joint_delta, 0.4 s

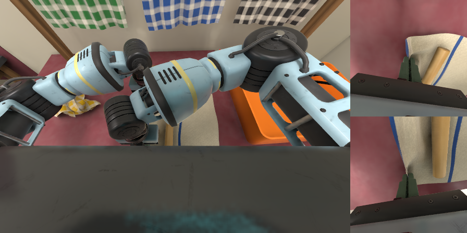R joints 117 -7 -101 108 86 -80 115, 288 106 850, -1 1 -100, 1 -100 -1, 2. L joints 96 28 -74 104 -107 99 -109, 480 103 850, 0 -1 -100, 0 -100 1, 2. Torso joints 393. Base. Head 0 63. Camera 182 0 1275, 45 0 -89, 0 -100 0

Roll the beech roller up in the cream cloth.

R504510506514502500503503 L444467580495450572490502
